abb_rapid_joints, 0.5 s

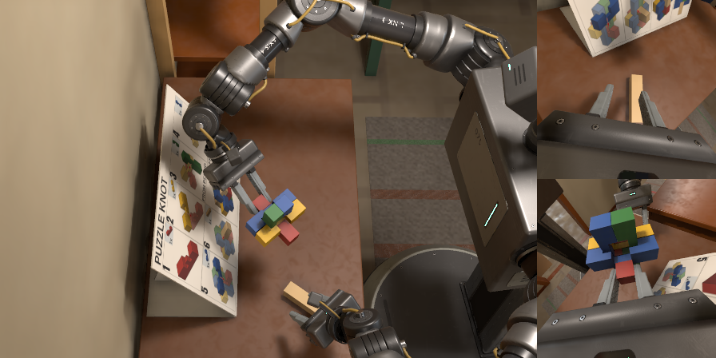R joints 112 17 -123 73 -29 69 -127, 558 -53 1033, -44 60 -67, 81 58 -1, 27. L joints 100 47 -117 131 -27 -24 -74, 487 132 904, 41 -57 -71, -80 -60 2, 46. Torso joints 671. Base. Camera 657 687 2440, -8 -49 -87, -99 14 1
T_ROB_R: MoveAbsJ [111.9,16.9,-123.4,72.9,-29.2,69.3,-127.4], vmax, fine, tool0;
T_ROB_R: g_MoveTo 26.6;
T_ROB_L: MoveAbsJ [99.5,47.0,-117.0,130.9,-26.7,-24.4,-74.1], vmax, fine, tool0;
T_ROB_L: g_MoveTo 45.6;
Set_torso [671.3];
Set_base [0.0,0.0,0.0];

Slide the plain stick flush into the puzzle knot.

T_ROB_R: MoveAbsJ [111.9,17.0,-123.2,72.8,-29.2,69.4,-127.2], vmax, fine, tool0;
T_ROB_R: g_MoveTo 0.0;
T_ROB_L: MoveAbsJ [106.2,34.7,-122.4,140.8,-43.4,-34.5,-42.3], vmax, fine, tool0;
